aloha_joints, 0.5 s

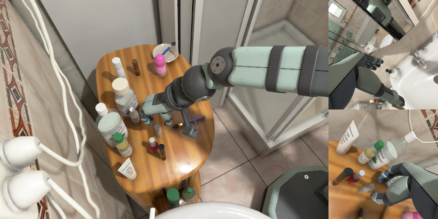R joints 126 10 -56 89 -28 -5 28, 498 -569 94, -1 0 -100, 68 -74 -1, 30, tips 13 18 104, 19 60 105, 5 61 105, -9 34 56. L joints 150 -11 46 64 54 -40 -11, 562 -21 333, 0 0 -100, -100 0 0, 81, tips 13 10 103, 18 -89 104, 3 -89 105, -11 -90 102. Torso joints 666. Camera 615 -310 640, -24 -44 -86, -82 57 -6
[2.615, -0.185, 0.806, 1.110, 0.943, -0.704, -0.200, 1.00, 0.013, 0.010, 0.103, 0.018, -0.089, 0.104, 0.003, -0.089, 0.105, -0.011, -0.090, 0.102, 2.205, 0.172, -0.969, 1.550, -0.488, -0.090, 0.495, 0.37, 0.013, 0.018, 0.104, 0.019, 0.060, 0.105, 0.005, 0.061, 0.105, -0.009, 0.034, 0.056, 0.666]

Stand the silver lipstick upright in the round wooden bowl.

[2.616, -0.184, 0.807, 1.112, 0.943, -0.703, -0.200, 1.00, 0.013, 0.010, 0.103, 0.018, -0.089, 0.104, 0.003, -0.089, 0.105, -0.011, -0.090, 0.102, 2.129, 0.205, -0.921, 1.526, -0.454, -0.031, 0.511, 0.31, 0.013, 0.023, 0.104, 0.019, 0.058, 0.105, 0.005, 0.058, 0.105, -0.009, 0.034, 0.054, 0.666]
